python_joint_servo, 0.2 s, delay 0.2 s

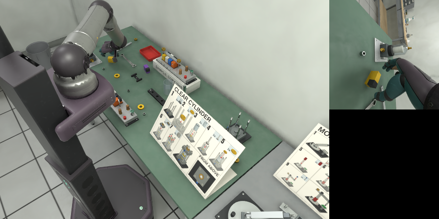R joints -31 91 1 51 -94 -36 7, 572 451 57, 47 29 -83, -50 87 2, 73, tips 15 2 124, 24 91 125, 7 91 125, -10 40 66, -22 38 59. Torso joints 905. Base. Camera -258 -631 1009, 52 40 -75, 61 -79 0
arm.servo_j([-0.547, 1.587, 0.017, 0.894, -1.644, -0.633, 0.116])
arm.gripper.move(0.073)
arm.move_thumb(0.015, 0.002, 0.124)
arm.move_index(0.024, 0.091, 0.125)
arm.move_middle(0.007, 0.091, 0.125)
arm.move_ring(-0.010, 0.040, 0.066)
arm.move_little(-0.022, 0.038, 0.059)
torso.move(0.905)
base.move(0.000, 0.000, 0.000)

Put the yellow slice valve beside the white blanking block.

arm.servo_j([-0.551, 1.677, 0.009, 0.798, -1.645, -0.638, 0.126])
arm.gripper.move(0.059)
arm.move_thumb(0.015, 0.008, 0.124)
arm.move_index(0.024, 0.083, 0.125)
arm.move_middle(0.007, 0.083, 0.125)
arm.move_little(-0.021, 0.038, 0.059)
